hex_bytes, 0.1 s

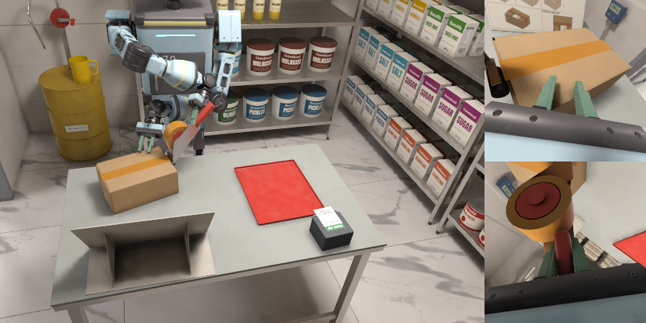R -138 874 1349, -14 52 -84, 58 74 35, 22. L -351 991 1317, -10 44 -89, -99 0 11, 31. Base. Camera 1124, 4 61 79, 100 -6 0

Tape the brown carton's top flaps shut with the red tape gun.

8077F0801800800800FFF800800800800800800B85800800800
